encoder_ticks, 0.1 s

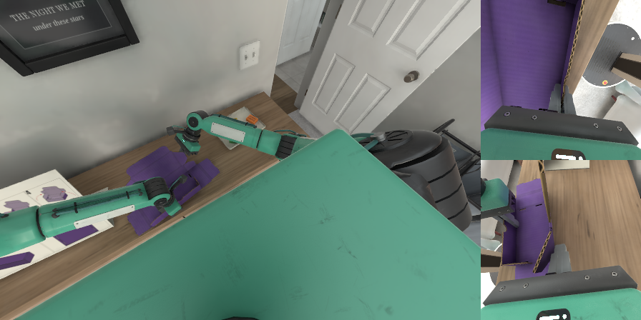R joints 34 19 -47 80 73 -72 -65, 576 -11 87, -9 66 -75, 99 15 1, 0. L joints 67 27 -116 106 56 -63 11, 415 93 15, 1 1 -100, -99 -17 -1, 3. Torso joints 884. Base. Camera 111 -36 767, 41 -26 -87, -53 -85 0
2432,2267,1518,2961,2879,1225,1305,0,2806,2359,728,3249,2683,1327,2176,3,884,0,0,2048

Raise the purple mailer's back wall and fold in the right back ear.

2404,2289,1517,3019,2874,1226,1332,0,2801,2355,725,3231,2701,1340,2148,0,883,0,0,2048
